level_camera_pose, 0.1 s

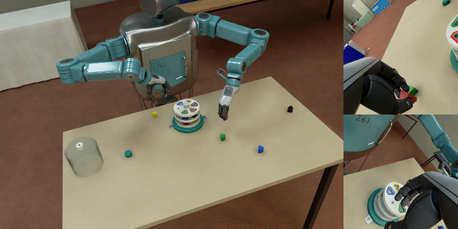R -133 740 1019, 1 100 0, 82 0 57, 43, tips 15 18 124, 24 75 125, 6 76 125. L 155 839 979, 1 100 0, 45 0 89, 11, tips 16 -34 124, 24 -60 125, 6 -59 125. Base. Camera 941, -7 64 77, 99 10 0
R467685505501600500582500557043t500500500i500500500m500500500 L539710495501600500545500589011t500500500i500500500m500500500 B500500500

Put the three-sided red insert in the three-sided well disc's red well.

R465685504500600500584500555043m500501500 L527706499500600500539500592000t500495499i499504499m500502499
